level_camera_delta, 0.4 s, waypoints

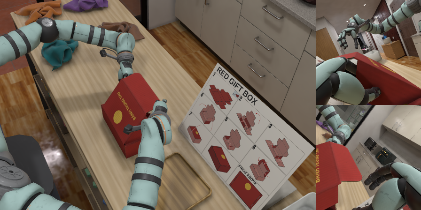R 1 835 717, -5 92 39, 26 -36 90, 45, tips 12 11 104, 18 68 105, 3 69 105. L -127 929 922, -18 78 -60, -47 46 75, 1, tips 18 -34 103, 17 -48 104, 4 -47 102. Base. Camera 1897, 0 74 68, 100 0 0

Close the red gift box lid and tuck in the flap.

R460490560503542491511t501492500i500508500m500507500 L501503500500500500499t498495498i500504499m499502499 B500500500
